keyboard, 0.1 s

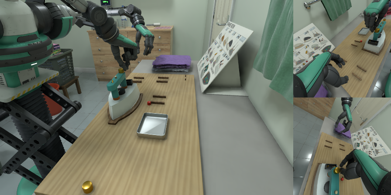R -93 203 618, 2 100 3, 59 -4 81, 0, tips 10 44 122, 16 59 125, 7 43 72, -10 40 63, -21 39 57. L -32 209 872, -17 96 -20, -75 0 67, 36, tips 15 -21 125, 24 -73 126, 7 -72 126, -10 -40 66, -21 -39 59. Base. Camera 364, -2 48 88, 100 4 0

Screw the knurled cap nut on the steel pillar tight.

R> r2 thumb 0 2 0
